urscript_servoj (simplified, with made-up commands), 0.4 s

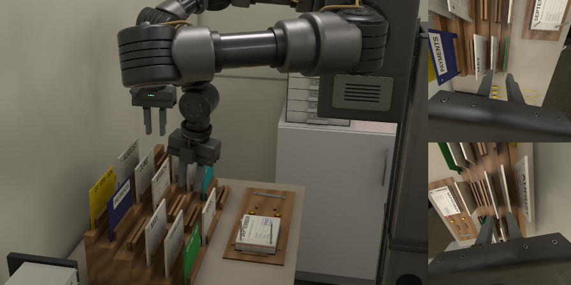R joints 97 -2 -113 73 -69 13 -105, 563 -25 294, 0 0 -100, 100 1 0, 28. L joints 91 32 -112 131 -69 -21 87, 408 195 258, 14 -8 -99, -98 14 -15, 28. Torso joints 932. Base. Camera 101 1290 830, 21 -90 -38, -98 -22 0
right: servoj([1.6899, -0.0287, -1.9744, 1.2806, -1.2087, 0.2297, -1.8290])
right: rq_move(191)
left: servoj([1.5911, 0.5582, -1.9505, 2.2778, -1.2070, -0.3683, 1.5122])
left: rq_move(190)
set_torso([0.932])
set_base([0.000, 0.000, 0.0000])

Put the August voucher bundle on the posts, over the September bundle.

right: servoj([1.6386, -0.1748, -2.1377, 0.8105, -1.1703, 0.4351, -2.0988])
left: servoj([1.5916, 0.5575, -1.9506, 2.2797, -1.2076, -0.3688, 1.5148])
set_base([0.000, 0.000, -0.0004])
